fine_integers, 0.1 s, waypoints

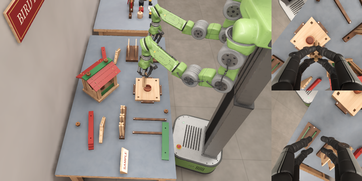R 528 -273 201, 0 0 -100, 60 80 0, 22, tips 18 -19 147, 18 19 146, -18 19 146, -18 -19 147. L 505 66 200, 1 1 -100, 49 87 1, 0, tips 20 4 145, 18 -8 145, -18 -9 145, -18 6 145. Base. Camera 290 1022 1254, 17 -60 -78, -96 -29 1
52785,-27342,20094,-10020,-29762,-57,2208,1842,-1928,14673,1842,1880,14642,-1842,1879,14642,-1842,-1882,14668,50497,6650,19975,7997,30288,151,0,1959,387,14508,1842,-786,14532,-1842,-884,14502,-1842,555,14542,0,0,0

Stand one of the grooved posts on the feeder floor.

52781,-27354,20089,-10025,-29780,-113,2191,1842,-1889,14713,1842,1908,14699,-1842,1908,14699,-1842,-1914,14678,47888,678,19608,7908,30369,8,0,1773,-1008,13714,1842,1558,13255,-1842,1320,13331,-1842,-1663,13221,43,44,3
